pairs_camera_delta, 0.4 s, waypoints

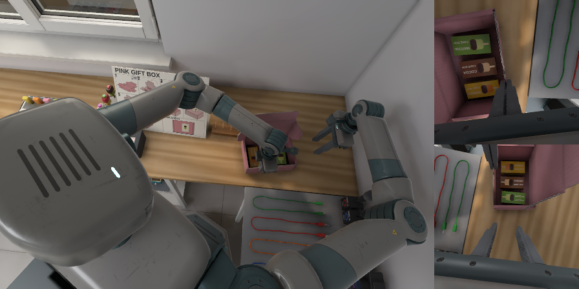R 404 4 988, -24 40 88, 6 -90 43, 46. L 193 102 1054, 0 43 90, 8 90 -43, 2. Base. Camera 1056, 0 -43 -90

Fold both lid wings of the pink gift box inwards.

R: position x=+0 y=+0 z=+0 rotation rx=+0.1 ry=+0.0 rz=+0.0 | L: position x=-20 y=-5 z=+2 rotation rx=+0.0 ry=+3.0 rz=+6.5 grip=-2 | base forward=+0 left=+0 turn_left=+0.0
